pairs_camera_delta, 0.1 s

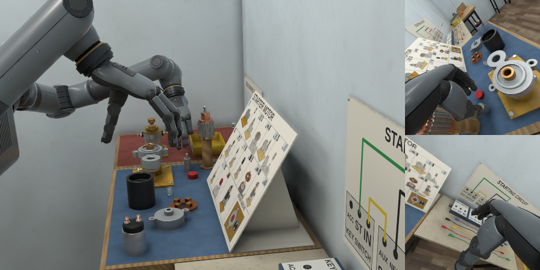R -106 0 914, 5 95 30, 100 -2 -7, 96, tips 17 -13 122, 29 106 124, 6 107 125, -18 107 121. L -69 20 1620, 15 94 31, -22 -27 94, 32, tips 17 -22 124, 26 -71 125, 6 -71 125, -13 -40 66. Base. Camera 1461, -5 -95 -31

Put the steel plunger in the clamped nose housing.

R: position x=+0 y=+0 z=-1 | L: position x=+17 y=+9 z=+5 rotation rx=+0.5 ry=+0.4 rz=-1.4 grip=-1 thumb thumb_x=+0 thumb_y=+0 thumb_z=+0 index index_x=+0 index_y=-1 index_z=+0 middle middle_x=+0 middle_y=+0 middle_z=+0 ring ring_x=+0 ring_y=+0 ring_z=+0 | base forward=+0 left=+0 turn_left=+0.0
